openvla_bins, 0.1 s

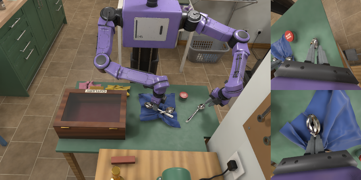R 122 106 1135, -5 68 73, 46 -64 62, 6. L 437 77 1125, -26 40 88, 75 66 -8, 14. Base. Camera 931, 4 -68 -73

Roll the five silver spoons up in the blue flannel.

126 127 129 128 128 128 10 128 128 128 128 128 128 37 128 128 128
